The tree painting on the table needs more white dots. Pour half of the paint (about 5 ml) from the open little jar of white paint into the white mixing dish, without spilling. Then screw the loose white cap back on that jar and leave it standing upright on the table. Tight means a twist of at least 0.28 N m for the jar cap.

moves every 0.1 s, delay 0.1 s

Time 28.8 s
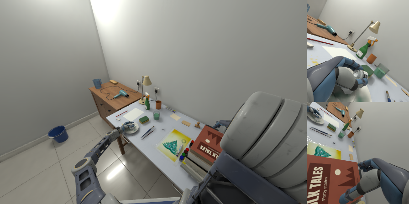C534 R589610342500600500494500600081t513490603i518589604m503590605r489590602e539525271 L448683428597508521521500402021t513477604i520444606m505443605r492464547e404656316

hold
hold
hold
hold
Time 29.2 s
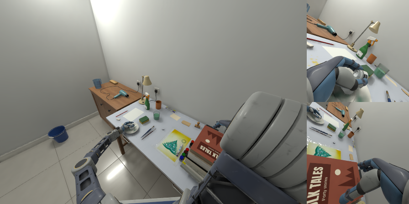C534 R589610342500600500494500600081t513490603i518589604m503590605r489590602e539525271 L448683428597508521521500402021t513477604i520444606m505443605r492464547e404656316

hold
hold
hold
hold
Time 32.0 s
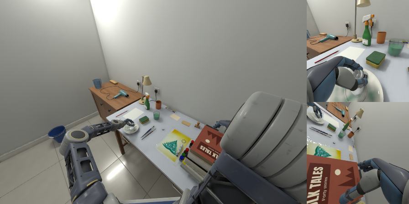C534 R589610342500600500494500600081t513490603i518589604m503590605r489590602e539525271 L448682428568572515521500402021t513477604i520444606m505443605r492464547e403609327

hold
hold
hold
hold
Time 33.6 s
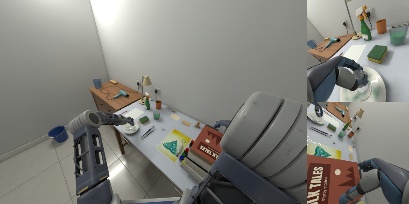C534 R589610342500600500494500600081t513490603i518589604m503590605r489590602e539525271 L450678426539592509522500402021t513477604i520444606m505443605r492464547e425582335

L532498465496493512500
L535499462496493511500
L535500461496493510500
L536501461496493509500
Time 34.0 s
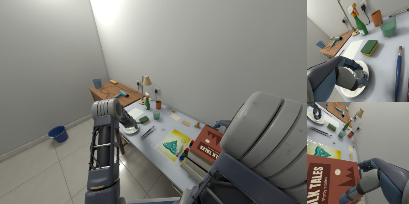C534 R589610342500600500494500600081t513490603i518589604m503590605r489590602e539525271 L462677412520598506531499405021t513477604i520444606m505443605r492464547e455565336

L536502461496493509500
L535503462497493509500
L531505465497494509500
L523511474497495507500
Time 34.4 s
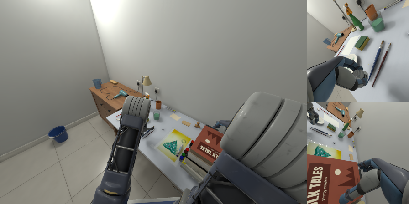C534 R589610342500600500494500600081t513490603i518589604m503590605r489590602e539525271 L477677396507600503541500409021t513477604i520444606m505443605r492464547e487560330

L515518483498497504500
L508523491499498502500
L503523496
L501517498
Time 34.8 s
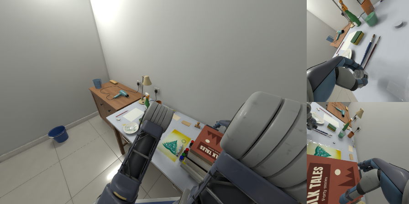C534 R589610342500600500494500600081t513490603i518589604m503590605r489590602e539525271 L484685388500600500546500411021t513477604i520444606m505443605r492464547e505567326

L499511499
L499506499
L500504499
L500503499
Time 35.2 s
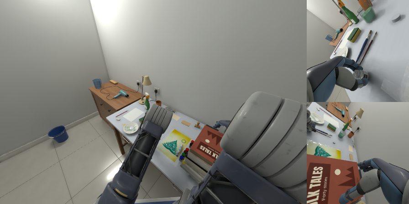C534 R589610342500600500494500600081t513490603i518589604m503590605r489590602e539525271 L484690388500600500546500411021t513477604i520444606m505443605r492464547e504571329

hold
hold
hold
L500499499t501491498i499505499m500505499
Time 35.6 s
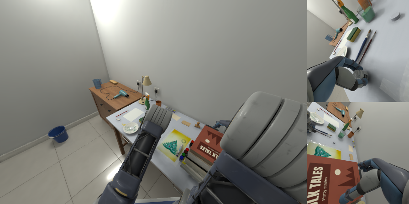C534 R589610343500600500494500600081t513490603i518589604m503590605r489590602e539525271 L484691388500600500546500411021t513477604i520444606m505443605r492464547e504572330

Lt500496499i500502499m500502499
Lt500501500i500499500m500499500
Lt500503500i500497500m500497500
Lt500505500i500495500m500495500
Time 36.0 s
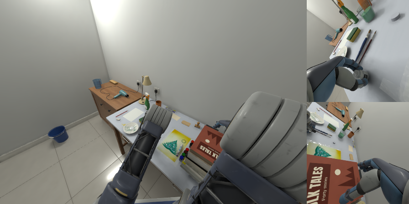C534 R589610342500600500494500600081t513490603i518589604m503590605r489590602e539525271 L484691388500600500546500411023t513478604i520443606m505443605r492464547e504572330

Lt500513500i500487500m500487500r500501504
Lt500511500i500490500m500491500
Lt500507500r500501504
Lr500501505
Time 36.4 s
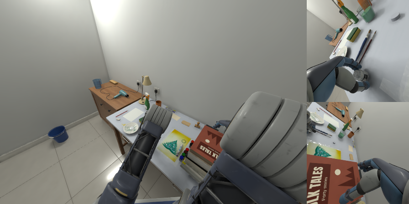C534 R589610342500600500494500600081t513490603i518589604m503590605r489590602e539525271 L484691388500600500546500411043t513488605i520432606m505432605r492465549e504572330

hold
Lr500501504
Li500501500r500500502
hold
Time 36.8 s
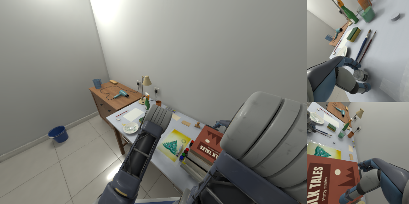C534 R589610342500600500494500600081t513490603i518589604m503590605r489590602e539525271 L484691388500600500546500411046t513490605i520431606m505431605r492466554e504572330

L500497499
L500495499
L500491499
L500486499
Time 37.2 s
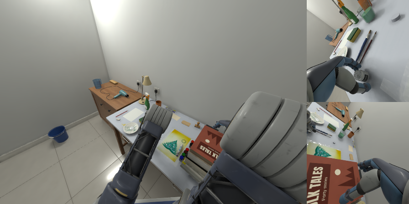C534 R589610342500600500494500600081t513490603i518589604m503590605r489590602e539525271 L484691388500600500546500411046t513490605i520432606m505431605r492466555e504571329

L499482499
L499480499
L500481499
L500484499
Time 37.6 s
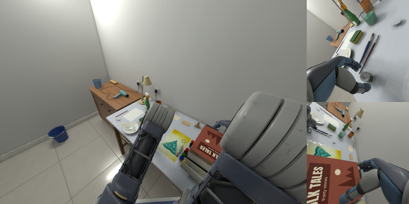C534 R589610342500600500494500600081t513490603i518589604m503590605r489590602e539525271 L484684388500600500546500411046t513490605i520432606m505431605r492466555e505566325

L500488498
L499492498
L499496499
hold
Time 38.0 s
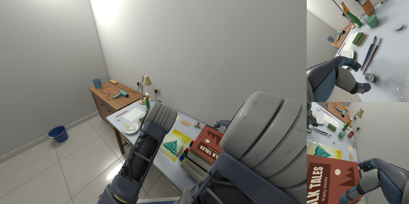C534 R589610342500600500494500600081t513490603i518589604m503590605r489590602e539525271 L484678387500600500546500411046t513490605i520432606m505431605r492466555e506563322

hold
hold
L501499500
L504500503501502500500e496501503
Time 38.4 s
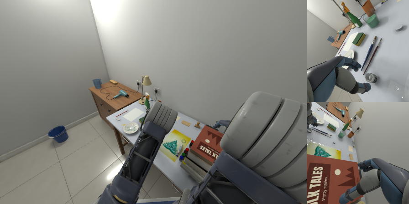C534 R589610342500600500494500600081t513490603i518589604m503590605r489590602e539525271 L484678388500600500546500411046t513490605i520432606m505431605r492466555e507563322

L511503509502504501500e494503506
L518505516504506501500e496508509
L526506521505507501500e497511511
L534507525506508501500e495514514
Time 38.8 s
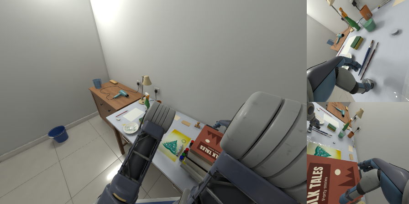C534 R588614343500600500495500600081t513490603i518589604m503590605r489590602e538529271 L488684393499600503541503409046t513490605i520432606m505431605r492466555e504568325

L539508529507508501500e493517517
L541507530508508501500e491519518
L542504529507505500500e488520519
L540501528506502500500e486521519
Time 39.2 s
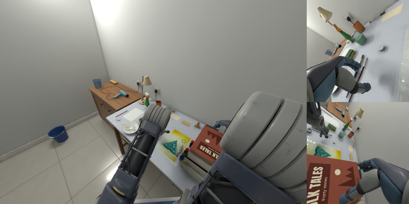C534 R589610342500600500494500600081t513490603i518589604m503590605r489590602e539525271 L505683405498599513530513405046t513490605i520432606m505431605r492466555e503572331

L535498527505500501500e485522519
L528496524503497501500e485523518
L520493521500494500500e484522516
L513492517496493499500e482520514
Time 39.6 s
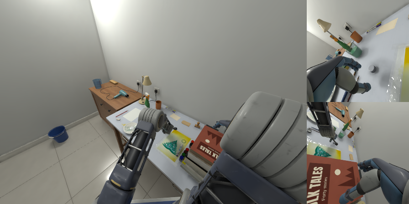C534 R589610342500600500494500600081t513490603i518589604m503590605r489590602e539525271 L521683417496598520530520407046t513490605i520432606m505431605r492466555e497582339

L507492514494493498500e483519513
L502492511493493498500e485517511
L498493508492493498500e486516509
L497494505492494497500e488513507
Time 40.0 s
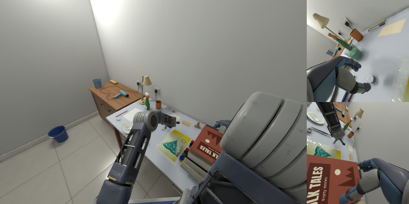C534 R589610342500600500494500600081t513490603i518589604m503590605r489590602e539525271 L524680424496599511541511409046t513490605i520432606m505431605r492466555e489590345

L496495503494496497500e490509505
L497496501496498498500e493505503
L498498500
hold
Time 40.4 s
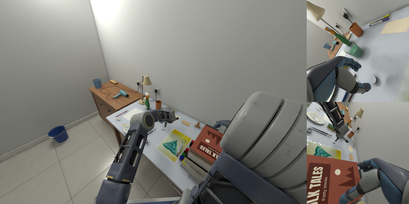C534 R588614343500600500495500600081t513490603i518589604m503590605r489590602e538529271 L523683426500600501547501412046t513490605i520432606m505431605r492466555e484598348

L500499499500500500500
hold
hold
L500501499t500499500m500501500
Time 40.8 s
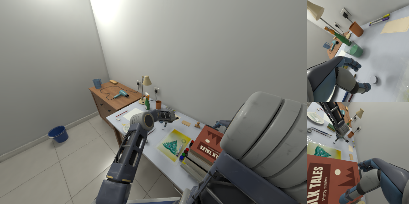C534 R589610342500600500494500600081t513490603i518589604m503590605r489590602e539525271 L523678425500600500547500412046t513490605i520432606m505431605r492466555e485594347

L500505499t500494500i500503500m500503500r500500499
L500509499t500496500i500504500m500504500r500500501
L500513500t500496500i500502500m500502500r499500500
L500517500t500499500i500502500m500502500r500500501
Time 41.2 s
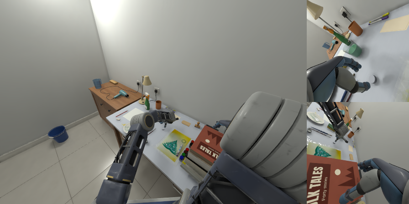C534 R589610342500600500494500600081t513490603i518589604m503590605r489590602e539525271 L523681425500600500547500412040t513486605i520434606m505434605r492466555e485596347

L500520499t500496499i500503499m500502499r500500499
L500518499t499500500i500501500m500501500r501500500
L500515499
L500510500t500502500
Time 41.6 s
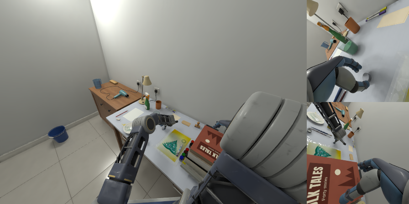C534 R589610342500600500494500600081t513490603i518589604m503590605r489590602e539525271 L523690426500600500547500412035t513484604i520436605m505436605r492466555e487603348

L500507500t500501500
L500504499r499500500
L500502499
hold
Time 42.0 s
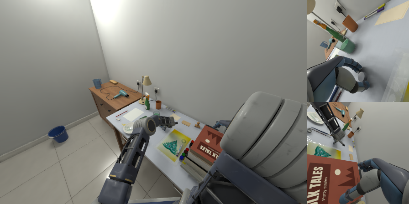C534 R589610342500600500494500600081t513490603i518589604m503590605r489590602e539525271 L523693426500600500547500412037t513485604i520436606m505436605r492466555e487605348

hold
L499499499
hold
hold
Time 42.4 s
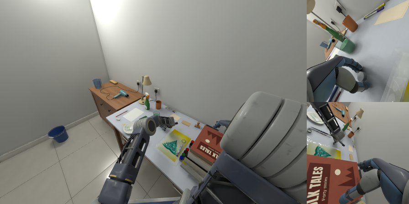C534 R589610342500600500494500600081t513490603i518589604m503590605r489590602e539525271 L523694426500600500547500412037t513485604i520436606m505436605r491466555e488605348

hold
Lt500495500i500506500m500505500
hold
Li500506500m500505500
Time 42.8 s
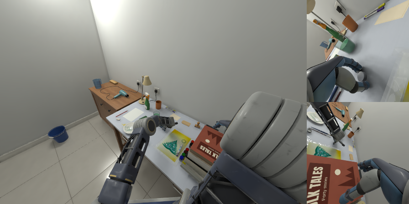C534 R589610342500600500494500600081t513490603i518589604m503590605r489590602e539525271 L523694426500600500547500412036t513485604i520436606m505436605r491466555e487605348

Lt500496500i500507500m500505500
Lt500496500i500507500m500505500
Lt500496500i500507499m500505500
Lt500496500i500507499m500505500
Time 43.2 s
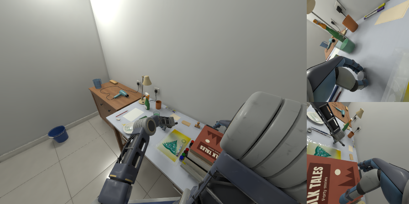C534 R589610342500600500494500600081t513490603i518589604m503590605r489590602e539525271 L523694426500600500547500412023t513480604i520445606m505443605r491466555e487605348

Lt500498499i500503499m500501499
Lt501493498i499503499m500502499r500500499
Lt501488497i499505498m500503498r500500497
Lt501487497m500504498
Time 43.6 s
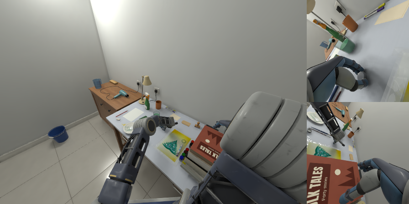C534 R589610342500600500494500600081t513490603i518589604m503590605r489590602e539525271 L523694426500600500547500412020t513479604i520447605m505445605r491466555e488605348

Li499506498m500505498
Lr500500498
Lr500500498
Lr500500498
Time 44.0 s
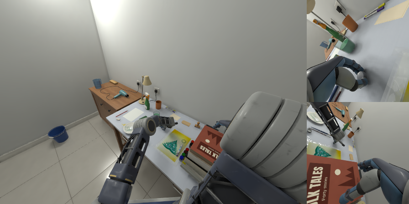C534 R589610342500600500494500600081t513490603i518589604m503590605r489590602e539525271 L523694426500600500547500412019t513478604i520448605m505445605r491466552e488605348

L500497499500498500500r500500498
L500493499500495500500
L500486499500491500500r500499498
L500477499500486500500
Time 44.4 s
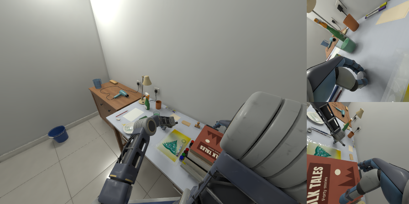C534 R589610342500600500494500600081t513490603i518589604m503590605r489590602e539525271 L523693426500600500550500414019t513478604i520448605m505445605r491466550e488605348

L497472496500479500500
L490472490500471500500r500499499
L482479483500467500500
L475489476500466500500
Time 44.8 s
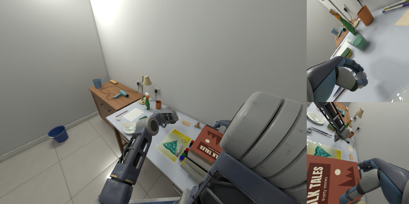C534 R589610342500600500494500600081t513490603i518589604m503590605r489590602e539525271 L521682424500600500575500434019t513478604i520448605m505445605r491465548e492602347

L471495472500466500500
L471498472500465500500
L473499474499465500500
L475500477499466501500
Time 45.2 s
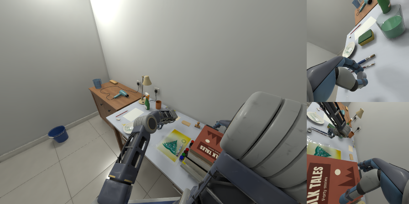C534 R589610342500600500494500600081t513490603i518589604m503590605r489590602e539525271 L510679413501600501598499481019t513478604i520448605m505445605r491465548e488599347

L478500479499465501500
L481500481500465500500
L483499484500466500500
L485499485500466500500
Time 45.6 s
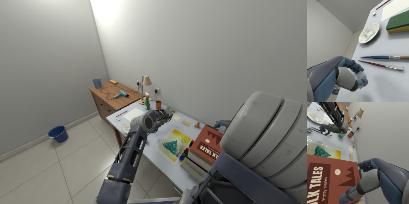C534 R589610342500600500494500600081t513490603i518589604m503590605r489590602e539525271 L500679404500600500594500533019t513478604i520448605m505445605r491465548e483600349

L485499486500465500500
L485499486499465500500
L486500487499466500500
L486500487500466500500
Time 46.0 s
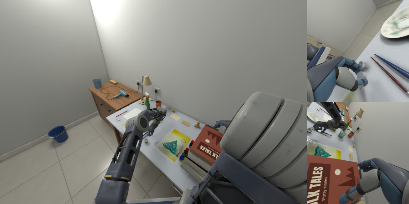C534 R589610342500600500494500600081t513490603i518589604m503590605r489590602e539525271 L493679397500600500559500581019t513478604i520448605m505445605r491465548e474603351

L486499486500466500500
L486498486500466500500
L487499487500467500500e459496498
L488499488500469500500e453502497
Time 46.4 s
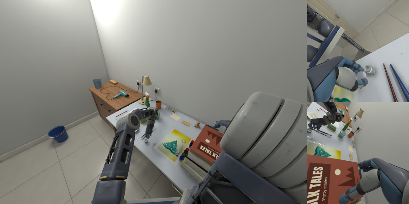C534 R589610342500600500494500600081t513490603i518589604m503590605r489590602e539525271 L487679391500600500511500599019t513478604i520448605m505445605r491465548e458600350

L490499490500476500500e458506496
L493499493500484500500e471505496
L496500496500491499500e483504497
Le493503499
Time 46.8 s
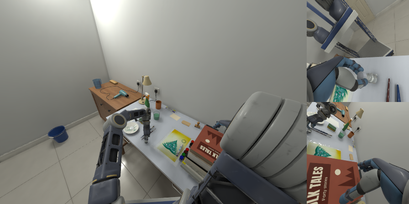C534 R588614343500600500495500600081t513490603i518589604m503590605r489590602e538529271 L483684388500600500479500598019t513478604i520448605m505445605r491465548e444606350

hold
hold
L500500499
L500502499
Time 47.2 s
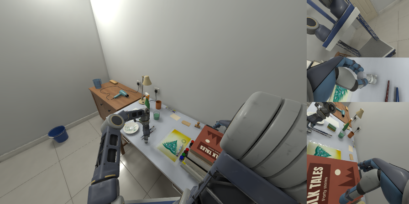C534 R589610342500600500494500600081t513490603i518589604m503590605r489590602e539525271 L483679388500600500477500597019t513478604i520448605m505445605r491465548e444602348

L500504499
L500506499
L501507499
L501507499500500501500
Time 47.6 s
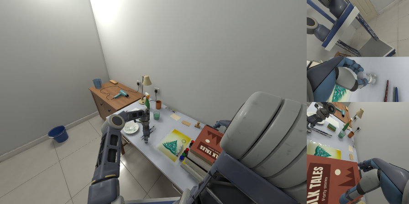C534 R589610342500600500494500600081t513490603i518589604m503590605r489590602e539525271 L483681388500600500477500597019t513478604i520448605m505445605r491465548e444603349

L500505499
L499502499501500500500
hold
hold
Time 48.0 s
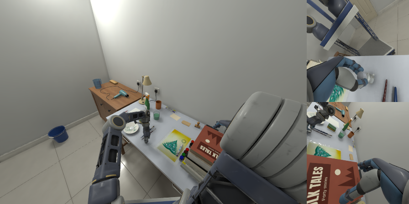C534 R589610342500600500494500600081t513490603i518589604m503590605r489590602e539525271 L483684387500600500477500597019t513478604i520448605m505445605r491465548e445605349

hold
Lt502487497m500506498r500499499
L500500499t502481494i498509498m499509497
Lt502480494
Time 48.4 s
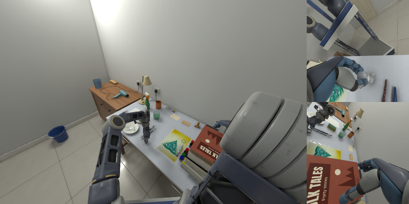C534 R589610342500600500494500600081t513490603i518589604m503590605r489590602e539525271 L483684388500600500477500597019t513478604i520448605m505445605r491464548e445604349

Li498510497m499510496
L500500499m500510496
hold
L500501499
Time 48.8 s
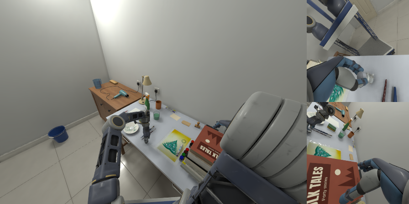C534 R589610342500600500494500600081t513490603i518589604m503590605r489590602e539525271 L483684388500600500477500597017t513477604i520448606m504445605r491464547e445605349

hold
hold
hold
hold
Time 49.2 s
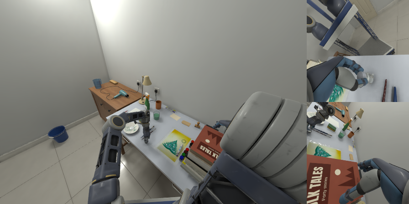C534 R589610342500600500494500600081t513490603i518589604m503590605r489590602e539525271 L483684388500600500477500597017t513477604i520448606m505445605r491464547e445605349

hold
hold
hold
hold
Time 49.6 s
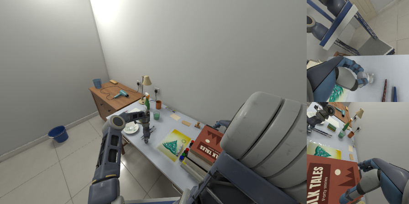C534 R589610342500600500494500600081t513490603i518589604m503590605r489590602e539525271 L483684388500600500477500597017t513477604i520448606m505445605r491464547e445605349

hold
hold
hold
hold
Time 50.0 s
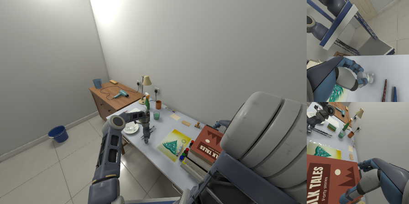C534 R589610342500600500494500600081t513490603i518589604m503590605r489590602e539525271 L483684388500600500477500597017t513477604i520448606m505445605r491464547e445605349

hold
Lt500481494
L500499499
hold
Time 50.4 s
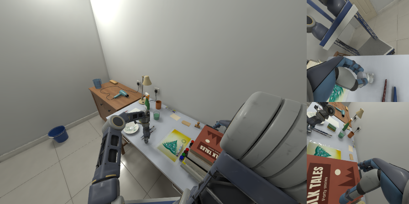C534 R589610342500600500494500600081t513490603i518589604m503590605r489590602e539525271 L483684388500600500477500597017t513477604i520448606m505445605r491464547e445605349

L500499499
L499498500
hold
L499500500
